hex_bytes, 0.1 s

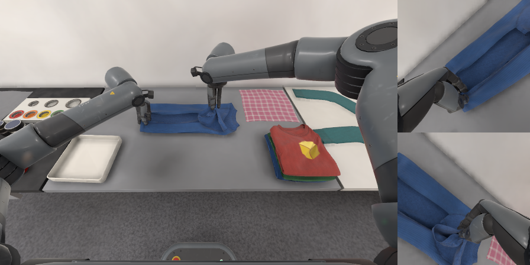R 57 455 531, 1 93 -37, 0 37 93, 0, tips 14 42 123, 24 49 124, 6 53 125, -13 48 121. L -227 498 476, 0 94 -33, 0 -33 -94, 0, tips 19 -45 121, 25 -60 125, 6 -54 123, -13 -51 121. Base. Head 0 50. Camera 1320, 0 77 64, 100 0 0

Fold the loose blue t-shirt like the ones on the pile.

7FA8848338268017FEFFF8008008008008008008008008008008008008037D88077C38027FAFFF800800800800800800800800800800800800800800800800800
